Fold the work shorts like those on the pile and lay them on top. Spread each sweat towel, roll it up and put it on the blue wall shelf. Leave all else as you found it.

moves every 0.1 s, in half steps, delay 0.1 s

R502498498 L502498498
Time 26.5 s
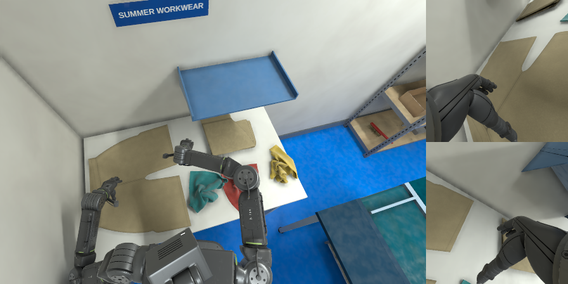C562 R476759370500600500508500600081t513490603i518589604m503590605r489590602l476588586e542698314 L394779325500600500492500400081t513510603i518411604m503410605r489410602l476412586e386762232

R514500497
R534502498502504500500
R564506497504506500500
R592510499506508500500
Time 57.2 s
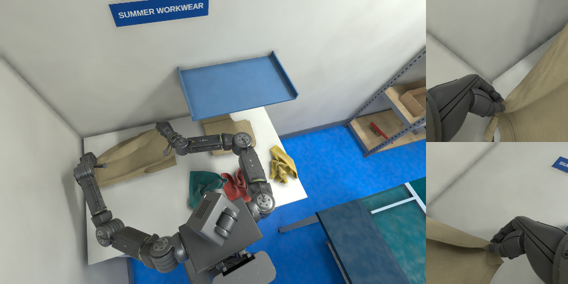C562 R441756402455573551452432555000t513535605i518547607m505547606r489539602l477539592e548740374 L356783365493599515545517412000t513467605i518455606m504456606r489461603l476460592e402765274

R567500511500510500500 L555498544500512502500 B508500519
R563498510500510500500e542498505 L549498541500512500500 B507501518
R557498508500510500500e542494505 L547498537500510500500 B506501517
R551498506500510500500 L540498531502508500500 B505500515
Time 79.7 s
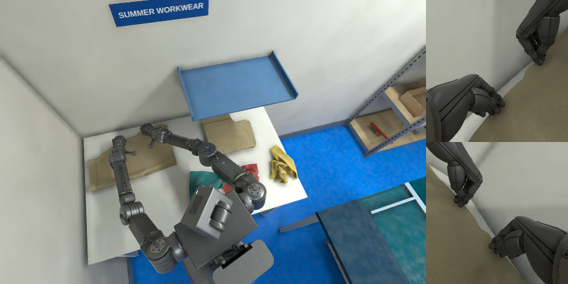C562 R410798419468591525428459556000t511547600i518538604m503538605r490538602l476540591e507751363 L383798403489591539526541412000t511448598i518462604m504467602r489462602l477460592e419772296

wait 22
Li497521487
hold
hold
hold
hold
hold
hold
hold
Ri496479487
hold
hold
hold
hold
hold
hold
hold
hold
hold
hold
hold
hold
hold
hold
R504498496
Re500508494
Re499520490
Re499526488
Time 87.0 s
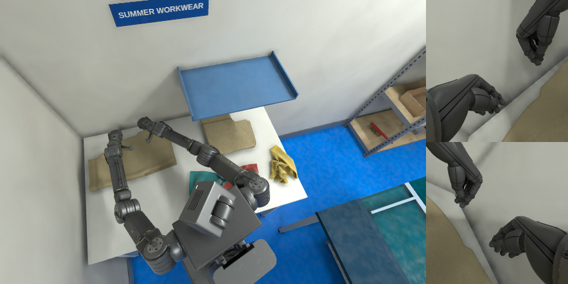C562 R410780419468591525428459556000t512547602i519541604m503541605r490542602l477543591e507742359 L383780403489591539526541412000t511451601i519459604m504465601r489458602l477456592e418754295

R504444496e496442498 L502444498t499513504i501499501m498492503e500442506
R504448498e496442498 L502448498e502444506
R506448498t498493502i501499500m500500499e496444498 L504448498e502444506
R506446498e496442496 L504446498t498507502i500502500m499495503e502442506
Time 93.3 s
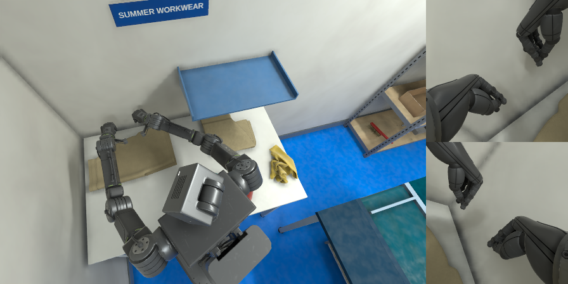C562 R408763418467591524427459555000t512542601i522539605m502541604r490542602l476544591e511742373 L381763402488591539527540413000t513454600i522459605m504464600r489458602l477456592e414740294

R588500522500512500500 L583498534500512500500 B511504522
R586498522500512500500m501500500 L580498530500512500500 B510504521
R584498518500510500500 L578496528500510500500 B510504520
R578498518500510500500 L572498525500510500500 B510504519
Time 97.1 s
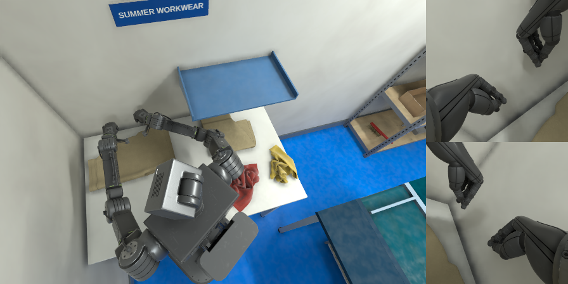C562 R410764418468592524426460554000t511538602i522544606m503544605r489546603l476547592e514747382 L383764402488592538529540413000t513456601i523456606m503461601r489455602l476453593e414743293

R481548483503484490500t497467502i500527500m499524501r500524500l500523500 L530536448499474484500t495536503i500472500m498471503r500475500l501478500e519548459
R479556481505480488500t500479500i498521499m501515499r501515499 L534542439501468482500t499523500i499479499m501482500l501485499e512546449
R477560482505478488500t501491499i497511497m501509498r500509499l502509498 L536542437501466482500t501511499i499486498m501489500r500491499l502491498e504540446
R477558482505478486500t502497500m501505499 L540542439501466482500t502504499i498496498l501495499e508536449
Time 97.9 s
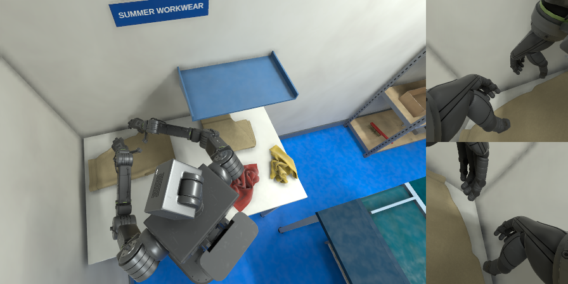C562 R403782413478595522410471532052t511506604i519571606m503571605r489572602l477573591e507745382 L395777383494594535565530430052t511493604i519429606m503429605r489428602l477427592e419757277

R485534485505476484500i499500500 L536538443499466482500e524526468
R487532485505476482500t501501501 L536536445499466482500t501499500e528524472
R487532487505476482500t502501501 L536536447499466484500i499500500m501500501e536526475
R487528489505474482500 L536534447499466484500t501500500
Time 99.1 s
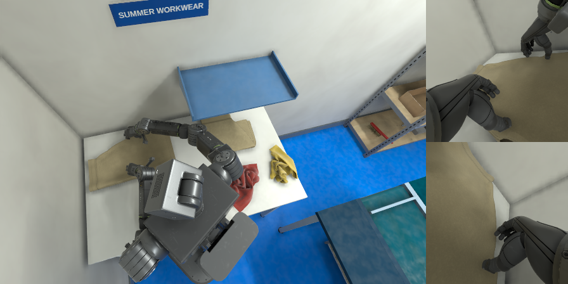C562 R398795409496597524400498491051t513507605i518572606m503571605r489572602l477573591e492736382 L412794359500595532598507479051t513492604i518429606m504429606r489428602l477427592e441769265

hold
hold
R502498496
hold
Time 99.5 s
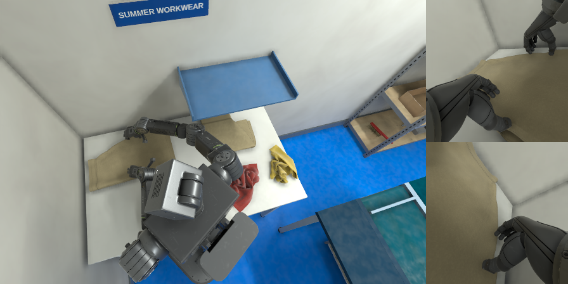C562 R397795409497597524401500489051t513507605i518572606m503571605r489572602l477573591e491736382 L413795358501595532598505482051t513492604i518429606m504429606r489428602l477427592e443769265

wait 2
L500498498
R500498498
R498500498 L498498496
hold
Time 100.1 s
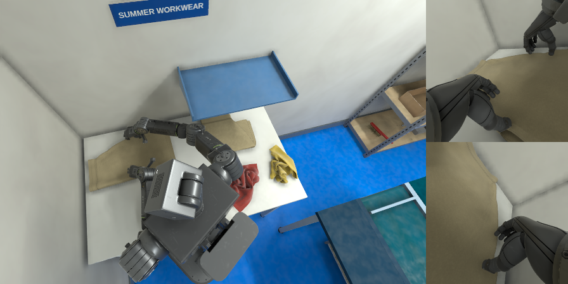C562 R397795409497597524401500489051t513507605i518572606m503571605r489572602l477573591e491736382 L412795358501595532598505482051t513492604i518429606m504429606r489428602l477427592e443769265

hold
R500498498
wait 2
R502500498 L500502498
R502504498 L500506500
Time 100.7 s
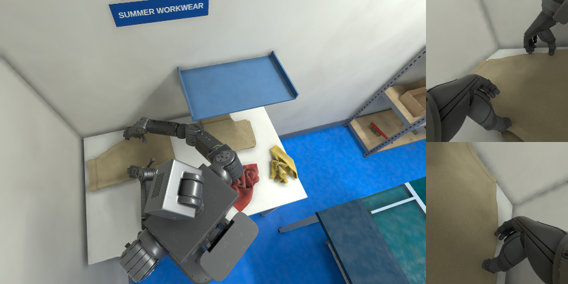C562 R397795409497597524401500489051t513507605i518572606m503571605r489572602l477573591e490736382 L412795358501595532598505482051t513492604i518429606m504429606r489428602l477427592e442769265

R502508498500500502500 L500510500
R502510500 L502512502500500502500
R502512500498500502500 L502514502
R502512500 L500514502
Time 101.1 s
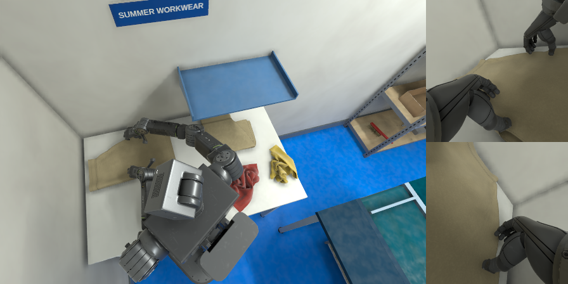C562 R397797409497597524401499489051t513507605i518572606m503571605r489572602l477573591e490736381 L412797359500595532598506482051t513492604i518429606m504429606r489428602l477427592e443769265

R502512498498500502500 L500516502500500502500
R502512498 L500516502
R502510498498500502500 L500512500500500502500
R502508498 L500510500
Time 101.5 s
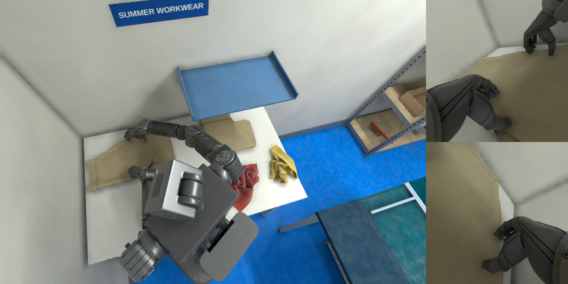C562 R397799409496597523401498489051t513507605i518572606m503571605r489572602l477573591e490737380 L412799359499595532598507482051t513492604i518429606m504429606r489428602l477427592e443769265

L500506500502500502500
R502504498
hold
hold
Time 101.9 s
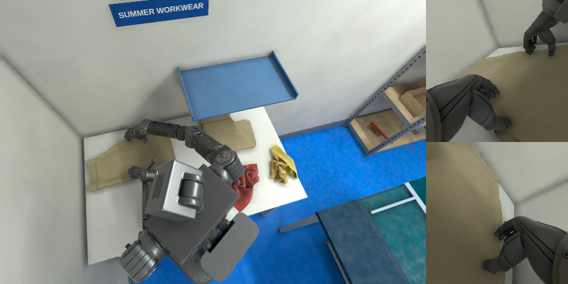C562 R397800409495597522401497489051t512507605i518572606m503571605r489572602l477573591e489737380 L412800359499595532598508482051t513492604i518429606m504429606r489428602l477427592e443769265

Rt501502500i500498500m500497500r500498500l500496500 Lt500497500m499503499r500503500l500502500
Rt501504500i500496500m500495500r500495500l500494500 Lt500494500i500502499m500505499r500505500l500504500
Rm500495500l500494500 Lm500505500l500504500
Rt501504500i500496500m500495500r500495500l500494500 Li500504499m500504500r500505500l500504500
Rt501504500i500496500m500495500r500495500l500494500 Lt499495500i500505500m500504500r500505500l500504500
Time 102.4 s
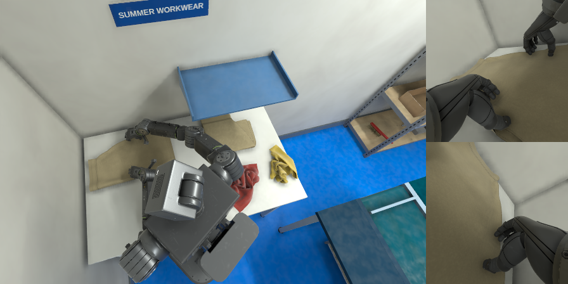C562 R397800409495597522401497489046t512509605i517570606m503566605r489567602l477566592e489737380 L412800359498595532598508482044t513489604i518431605m504433605r489431602l477432592e443769265

Rt501504500i500496500m500495500r500495500l500494500 Li500505500m500505500r500505500l500504500
Rt501505500i500495500m500495500r500494500l500495500 Lt499496500i500504500r500505500l500504500
Rm500495500r500494500l500495500 Lt499496500i500505500m500505500r500505500l500504500
Rt501505500i500495500m500494500r500494500l500495500 Lt499496500m500505500r500505500l500504500
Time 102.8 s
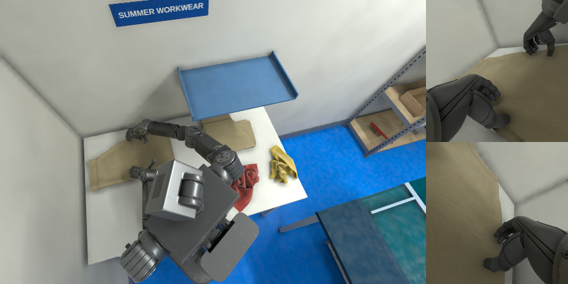C562 R397800409495597522401497489040t512511605i517567606m504560606r489560603l477559592e489737380 L412800359498595532598508482037t513487604i518437605m504438605r490434602l477437592e443769265

Rt500506500i500495500m500494500r500494500l500495500 Lt499495500i500504500m500505500r500505500l500504500
Ri500494500m500494500r500494500l500495500 Li500504500m500505500r500505500l500504500
Rt501506500i500494500m500494500r500494500l500495500 Lt500495500i500504500m500505500r500505500l500505500
Rt501506500i500493500m500494500r500494500l500495500 Lt500495500i500504500m500505500r500505500l500505500
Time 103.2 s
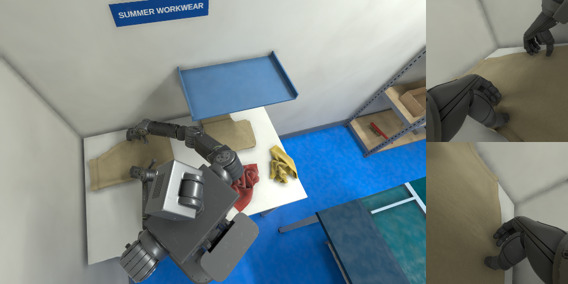C562 R397800409495597522401497489031t512514605i517563606m504552606r489552603l476552592e489737380 L412799359498595532598508481029t513484605i518442605m504443605r490437602l477442592e443769265

Rt501507500i501492500m500494500r500494500l500495500 Lt499495500i500504501m500505500r500506500l500505500
Rt500508499i501492499m500494499r500494499l501495500 Lt499494500i500504501m500506500l500505500
Rt500508499i500491499m500494499r500494499l501495500 Lt499494500i500505500m500506500r500506500l500506500
Rt500508499i500492499m500494499r500494500l500495500 Lt499493499i500507499m500506499r499506500l500506500
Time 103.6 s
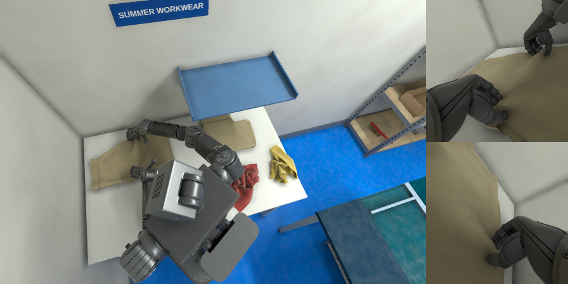C562 R397800409495597522401497489020t512519605i518556606m503546605r489545602l477546592e489737380 L412799360498595532598508481019t513479605i518447606m504447606r490442603l477448592e443769265

Rt501508500m500495500r500495500l500495500 Lt499493499i500507499m500507499r499506500l500506500
Rt501503500i500493500m500495500r500495500l500495500 Lt499493499m500506499r500506499l500506500
Ri500494500m500495500 Li500505500m500506500r500506499l500506500
Ri500493499 Lt500494500i500505500m500506500r500501500l500506500
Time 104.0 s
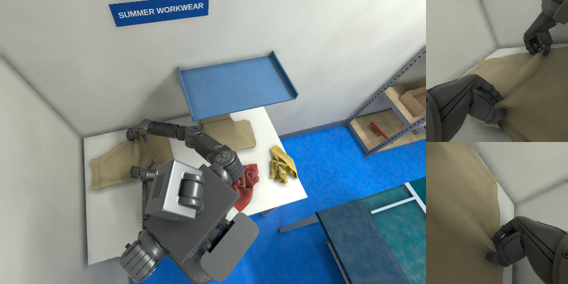C562 R397800409495597522401497489013t512520605i518551606m503541606r489539602l477540592e489737380 L412799360498595532598509481010t513475605i518453606m504452606r490447602l477456592e443769265

Ri500491499 Lt500494500i500506500m500501500r500499500
Ri500492499 Lt500498500i500507499m500500499
Rt501514497i499493497m500496498 Lt499498499i499507498
Rt503533488i498484492m501492495 Lt501478492i498511495m500508497r500502500
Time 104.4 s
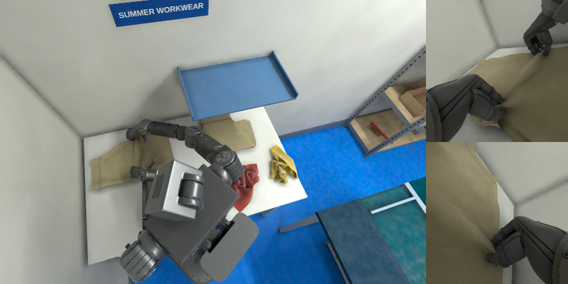C562 R397800409495597522401497489010t512520605i518546606m503539606r489538602l477540592e489737380 L412799360498595533598508482008t514475606i518458605m504452606r490447602l477459592e443769265

Rt506546476i498477487m502488492 Lt504462481i498517491m500512495r500504499l500501499
Rt508547471i500478487m502486491 Lt507453469i497524485m501515492r500505498
Rm502486491 Lr500505498
Rt508545471i499478487 Lm502513493
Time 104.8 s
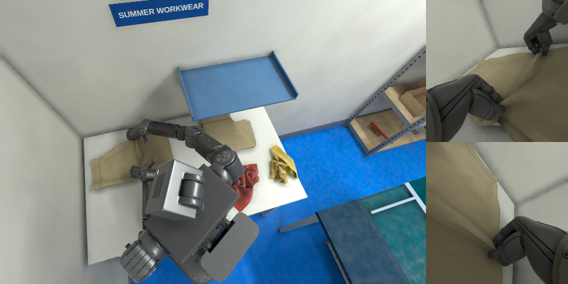C562 R397800409495597522401498489002t512526604i517542604m503540606r489538602l477540592e489737380 L412799360498595533598508482000t514469604i518456606m502456604r490451600l477460591e443769265

L502506496i497527484
Lt506457470i497528484
Ri498477487 Lm502514493r500502500
hold
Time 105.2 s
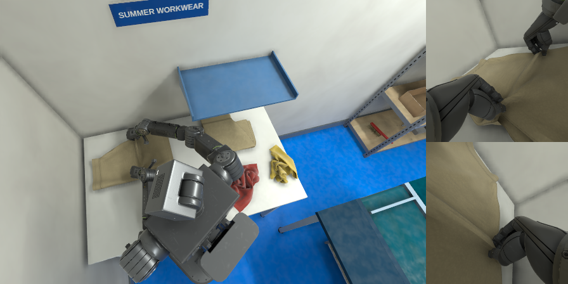C562 R397800409495597522401498489002t511526604i517541604m503540606r489538602l477540592e489737380 L412799360498594533598508482000t514468604i518455606m503456605r490453600l477460591e443769265

hold
R502504500t508545471 Lr500502500
hold
hold
Ri498477486 Lr501502500
hold
Lr500502499
Lr500502499
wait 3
R502498500500500502500 L500500496498500500500
R502490498 L500492496
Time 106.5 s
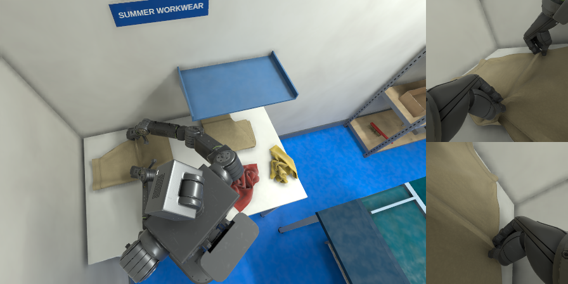C562 R397800409495597522401497489002t511526604i517541605m503540606r489539602l477540592e489737380 L412799360498594533598508482000t514468604i518455606m502456605r490456600l477460591e443769265

R504476498498500506500 L500480494498498502500
R504464498496500506500 L502466494498498504500
R504456496497498508500t508545471 L501458492498500506500i497529483r500501500
R504454496497498508500 L503454492498500506500m502515492
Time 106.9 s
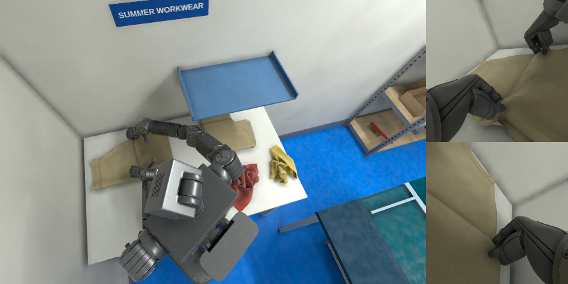C562 R397796409492597521401494489001t512527604i517541605m503541606r489539602l477540592e493737382 L412796359497595532598509482000t514468604i518455606m502456606r490457600l477460591e443769265

R504452496497500510500 L501454492498500506500e517500509
R504452496497500510500 L502456494498500506500r500501500e535500514
R504452496497500510500 L502456494498500506500e547500515
R506454496497500508500 L502458494498498506500e547498517
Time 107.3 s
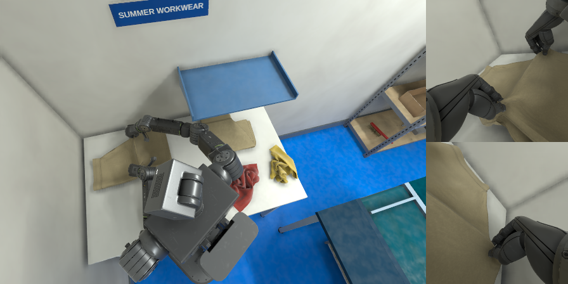C562 R397789408487597519401489489001t512527604i517542605m503541607r489539602l477540592e497736385 L412789358493595531597513482000t515468604i518455606m504456606r490457600l477460591e448769267

R504460496496500506500 L502466494r500502500e537498513
R504468498498500506500 L502476494e525498510
R502480498 L500488494500500502500
L500494496r500502499
